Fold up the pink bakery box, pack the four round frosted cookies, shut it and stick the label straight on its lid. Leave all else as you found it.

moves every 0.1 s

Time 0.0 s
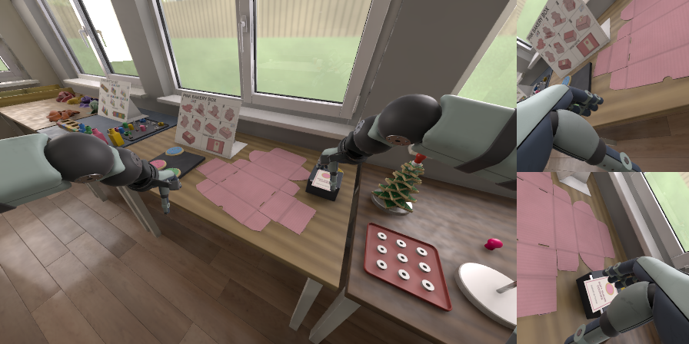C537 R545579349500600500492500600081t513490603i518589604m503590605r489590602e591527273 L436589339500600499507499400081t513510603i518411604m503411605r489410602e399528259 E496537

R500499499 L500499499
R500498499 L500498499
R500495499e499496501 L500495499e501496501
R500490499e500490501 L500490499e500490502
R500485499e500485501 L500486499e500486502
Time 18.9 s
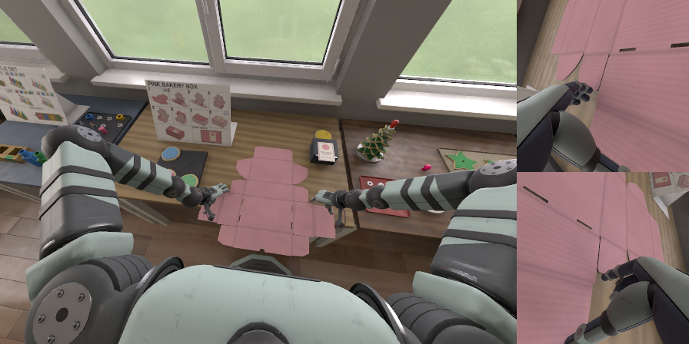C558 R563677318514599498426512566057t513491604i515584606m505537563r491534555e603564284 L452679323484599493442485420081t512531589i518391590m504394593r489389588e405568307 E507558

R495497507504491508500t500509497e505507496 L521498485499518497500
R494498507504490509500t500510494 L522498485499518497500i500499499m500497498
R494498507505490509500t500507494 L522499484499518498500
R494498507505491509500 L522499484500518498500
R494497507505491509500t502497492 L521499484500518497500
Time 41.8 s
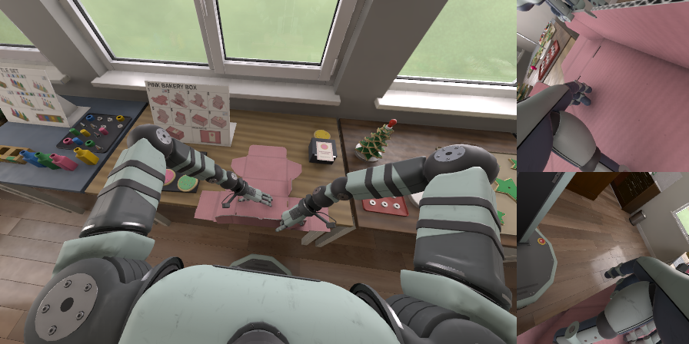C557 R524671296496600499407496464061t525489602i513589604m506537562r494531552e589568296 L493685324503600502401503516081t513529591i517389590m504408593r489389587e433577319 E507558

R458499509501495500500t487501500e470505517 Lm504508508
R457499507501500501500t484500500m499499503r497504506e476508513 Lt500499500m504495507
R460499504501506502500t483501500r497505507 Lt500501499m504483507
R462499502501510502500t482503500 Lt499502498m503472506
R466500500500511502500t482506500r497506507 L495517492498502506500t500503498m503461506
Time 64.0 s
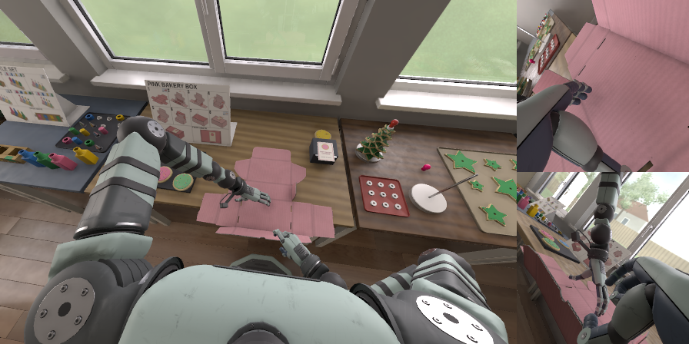C558 R513657278451579537462443573028t513511591i513568591m505537563r492534555e605615256 L491681322498600501401498512081t513531589i518390589m503389591r490389588e432571318 E507558

L499499499
L498499499
hold
hold
hold
R500510504 L500505499
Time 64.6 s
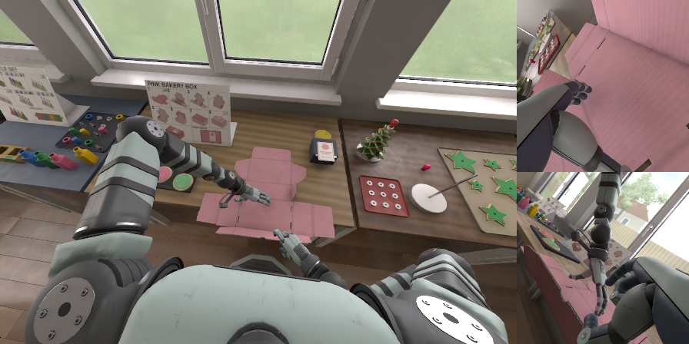C558 R513657278451579537462443573028t513511591i513568591m505537563r492534555e605616256 L490681322498600501401498512081t513531589i518390589m503389591r490389588e432571318 E507558

R500520508500500499500 L500511498500501501500
R500523511 L500514497e503514500
R500521513 L499513497
R500515512 L498511497
R500508512 L498511497m500502502
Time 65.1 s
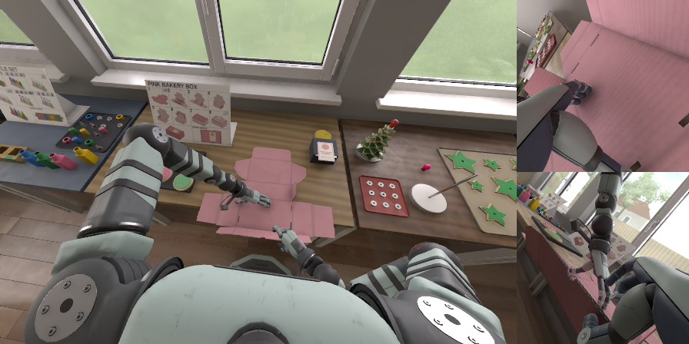C558 R513667285451579537462443573028t513511591i513568591m505537563r492534555e603617260 L491686322500600501401500513081t513532589i518389589m503387588r490389588e432577318 E507558

R501498517 L499510497499500503500t499500500i500501501
R503490522 Lm501504504
R505489527 Lt499499500
R505493529 Lm501504505
R504498529 Li501501502m501505506
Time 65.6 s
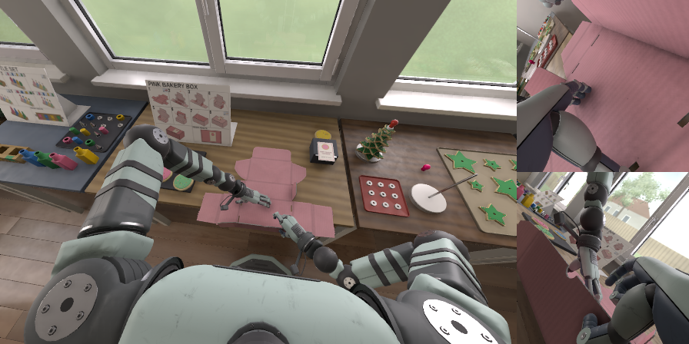C558 R515664297451579537462443573029t513511591i513568591m505537563r492534555e604610267 L491686322501600501401501512081t513532588i517389589m503387588r490389588e432577318 E507558

R504502529
R504507528 Lm501506506
R504512526 Li500502501m501506506
R504517523
R504520519t498501500e492506504 Lm501507506
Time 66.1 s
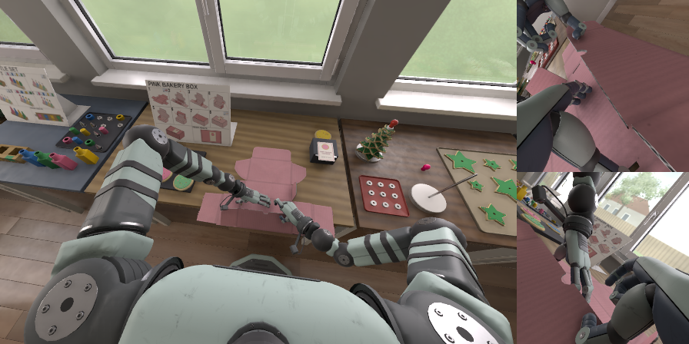C558 R516668310451579537462443573029t515511591i513568591m505537563r492534555e602607273 L491686323501600501401501512081t513532588i518390590m503387589r490389588e432577318 E507558

R503520515e492508502 Lm501507506
R502521514t494500500e491510503 Lt500499501m501507506
R500521513t493499500e491511503 Lm502507506
R499516510t490497501i500501500e493510500
R499503499t486492504i500505503 Lt502499501m503508506
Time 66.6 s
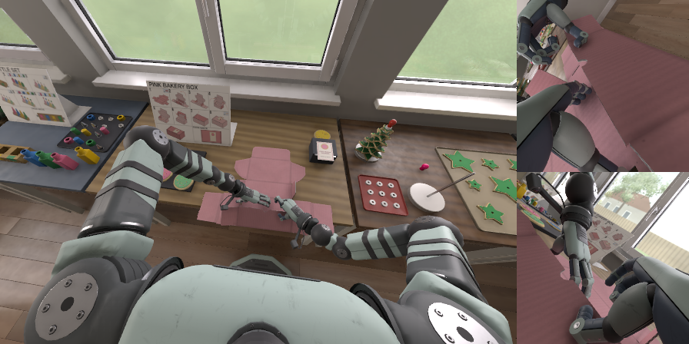C557 R517672315450580535462444574027t522513590i513568591m505537563r492534555e602607276 L491686324502600501401501512081t511531588i516391590m502387590r490389588e432578320 E507558

R497489486t483486508i499508508 Li502500500m503509506
R496482472503500499500t484479510i500510511 Lt502499502m503509507
R496483459t481481507i500508511 Lm502510507
R493490453t490486502i500507506
R491497455t494493499i501506502 Lt499499502m500511507
